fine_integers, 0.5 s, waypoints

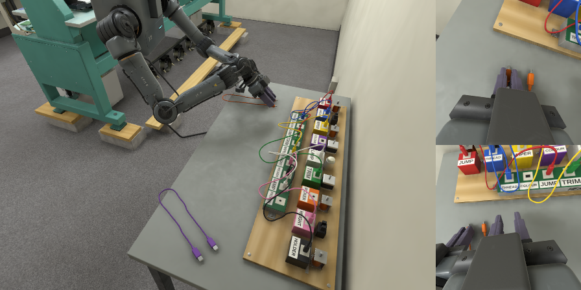R 645 -156 87, 71 -7 -71, -9 -100 0, 27. L 659 -15 18, 71 -5 -71, -7 -100 0, 12. Base. Camera 575 -1130 734, -12 71 -69, 99 17 0
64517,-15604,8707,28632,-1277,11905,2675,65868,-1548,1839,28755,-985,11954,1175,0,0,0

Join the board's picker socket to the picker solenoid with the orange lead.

64125,-12878,8715,28634,-1278,11903,2675,66023,1255,4062,28785,-1012,11917,0,5,36,5
